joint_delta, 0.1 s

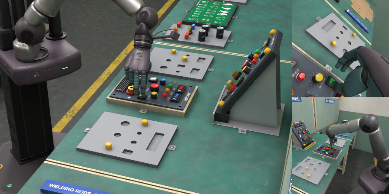R joints -55 36 -36 85 -21 54 85, 581 172 67, 2 -3 -100, 67 -74 3, 29, tips 15 24 124, 24 69 126, 6 68 125, -10 41 61, -22 40 55. Torso joints 519. Base. Camera 1744 -600 870, -71 48 -51, 56 83 0

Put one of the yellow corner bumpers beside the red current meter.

R620467573510504355272501t499499500i500500500m500500500r500500502l501499502 B500500500
